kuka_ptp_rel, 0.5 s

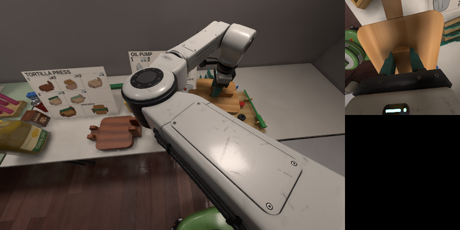R joints -35 78 92 90 -78 -88 55, 813 -109 257, 0 0 -100, 94 -35 0, 40. Torso joints 515. Base. Camera 506 177 679, 47 -12 -87, -25 -97 0

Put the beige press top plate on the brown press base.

PTP_REL {A1 0.14, A2 -0.01, A3 0.01, A4 -0.10, A5 0.02, A6 -0.01, A7 -0.04}
GRIP(29.8)
SET_base({forward 10.2, left 52.6, turn_left -0.67})
